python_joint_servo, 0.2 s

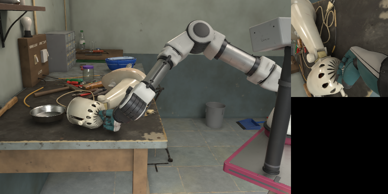R joints -25 59 43 91 73 -74 81, 862 362 54, 96 25 -12, 6 -60 -80, 0, tips 18 37 105, 19 55 108, 7 44 66, -10 42 59. Camera 87 989 457, 62 -73 -30, -76 -65 3
arm.servo_j([-0.430, 1.037, 0.754, 1.586, 1.269, -1.295, 1.414])
arm.gripper.move(0.000)
arm.move_thumb(0.018, 0.037, 0.105)
arm.move_index(0.019, 0.055, 0.108)
arm.move_middle(0.007, 0.044, 0.066)
arm.move_ring(-0.010, 0.042, 0.059)

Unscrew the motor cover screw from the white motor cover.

arm.servo_j([-0.500, 1.044, 0.686, 1.525, 1.345, -1.393, 1.048])
arm.move_thumb(0.018, 0.039, 0.104)
arm.move_index(0.020, 0.050, 0.106)
arm.move_ring(-0.010, 0.042, 0.058)
